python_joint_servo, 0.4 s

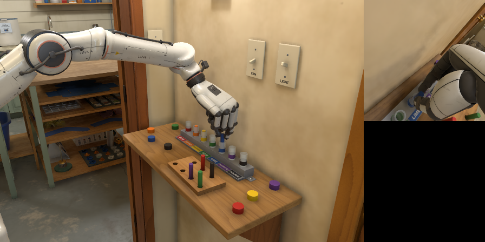R joints 1 52 52 -59 75 70, 856 -132 105, 13 3 -99, 24 -97 0, 1, tips 22 49 176, 23 79 178, 9 64 89, -15 61 80, -31 59 72. Torso joints 483. Camera 161 -786 528, 58 73 -37, 78 -62 -1
arm.servo_j([0.022, 0.900, 0.913, -1.037, 1.312, 1.223])
arm.gripper.move(0.001)
arm.move_thumb(0.022, 0.049, 0.176)
arm.move_index(0.023, 0.079, 0.178)
arm.move_middle(0.009, 0.064, 0.089)
arm.move_ring(-0.015, 0.061, 0.080)
arm.move_little(-0.031, 0.059, 0.072)
torso.move(0.483)

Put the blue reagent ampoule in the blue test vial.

arm.servo_j([0.021, 0.905, 0.929, -1.037, 1.291, 1.247])
arm.gripper.move(0.000)
arm.move_thumb(0.022, 0.058, 0.174)
arm.move_index(0.025, 0.070, 0.175)
arm.move_middle(0.009, 0.063, 0.089)
arm.move_ring(-0.015, 0.061, 0.079)
